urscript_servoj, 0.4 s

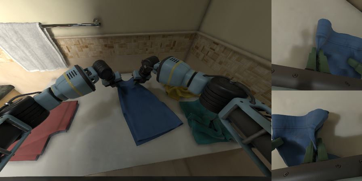R joints 110 10 -86 56 -95 60 -153, 690 -2 857, 28 37 -89, 35 -90 -26, 7. L joints 97 27 -68 82 55 -74 67, 669 125 859, 44 -16 -88, 21 -94 27, 5. Torso joints 381. Base. Head 0 46. Camera 204 0 1284, 70 0 -72, 0 -100 0
servoj([1.9181, 0.1675, -1.4999, 0.9708, -1.6563, 1.0446, -2.6776]) # right
rq_move(240) # right
servoj([1.6986, 0.4641, -1.1891, 1.4353, 0.9615, -1.2993, 1.1733]) # left
rq_move(243) # left
set_torso([0.381])
set_base([0.000, 0.000, 0.0000])
set_head([-0.0009, 0.8011])

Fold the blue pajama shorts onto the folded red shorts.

servoj([1.9748, 0.2768, -1.4963, 1.1939, -1.7089, 1.0436, -2.5093]) # right
rq_move(245) # right
servoj([1.7336, 0.4848, -1.1710, 1.5716, 0.9097, -1.3906, 1.2857]) # left
rq_move(238) # left
set_base([0.000, 0.000, -0.0001])
set_head([-0.0009, 0.8021])
